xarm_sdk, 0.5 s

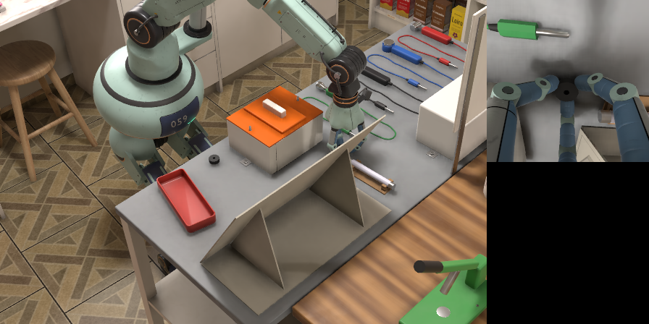R 553 128 16, 0 0 -100, 90 -43 0, 22, tips 0 -20 146, 16 8 146, -16 9 146. Base. Camera 1427 -917 1218, -57 47 -67, 68 73 -7
arm.set_servo_cartesian([552.7, 128.4, 15.9, 180.0, -0.2, 64.5])
arm.set_gripper_position(133)
arm.move_thumb(0.0, -20.4, 146.0)
arm.move_index(16.3, 8.2, 146.1)
arm.move_middle(-16.4, 8.8, 145.8)
base.move(0.0, 0.0, 0.0)

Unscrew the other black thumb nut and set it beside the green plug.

arm.set_servo_cartesian([553.1, 128.6, 16.5, 179.8, -0.3, 64.6])
arm.set_gripper_position(235)
arm.move_thumb(0.0, -27.4, 146.0)
arm.move_index(24.6, 13.3, 146.3)
arm.move_middle(-23.6, 13.8, 146.0)
base.move(-0.1, -0.2, 0.0)
